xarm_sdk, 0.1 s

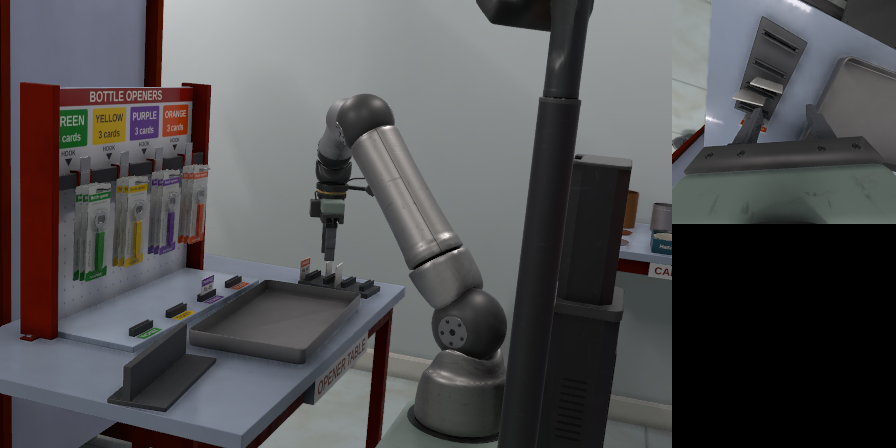R 429 -410 872, 0 0 -100, -44 90 0, 62. Base. Camera -155 1239 1279, 32 -93 -19, -94 -34 7
arm.set_servo_cartesian([428.9, -409.9, 871.5, 179.9, -0.2, -154.0])
arm.set_gripper_position(478)
base.move(0.0, 0.0, 0.0)

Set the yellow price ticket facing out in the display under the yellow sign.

arm.set_servo_cartesian([415.0, -436.5, 870.5, 179.9, -0.2, -172.5])
